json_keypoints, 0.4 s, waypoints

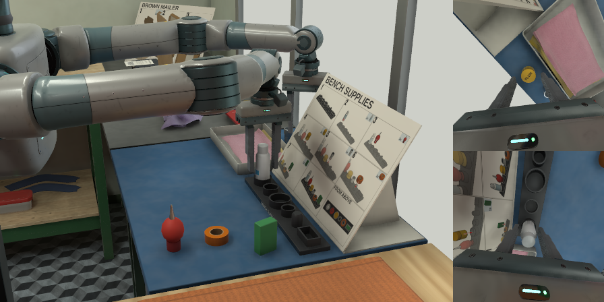R 641 34 63, 0 0 -100, -98 -21 0, 52. L 791 255 70, 0 -1 -100, -95 31 0, 68. Base. Camera 459 -1288 656, 6 92 -38, 100 -7 -2
{"right": {"points": [641.1, 34.7, 183.2, 676.2, 41.9, 63.1, 605.4, 27.0, 63.3]}, "left": {"points": [791.2, 255.9, 190.4, 749.1, 268.8, 70.4, 832.7, 241.7, 70.4]}, "base": [0.0, 0.0, 0.000]}

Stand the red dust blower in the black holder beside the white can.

{"right": {"points": [638.4, 32.1, 222.7, 675.4, 39.7, 102.6, 601.1, 24.1, 102.7]}, "left": {"points": [791.1, 255.6, 190.4, 749.1, 268.6, 70.4, 832.7, 241.5, 70.4]}}
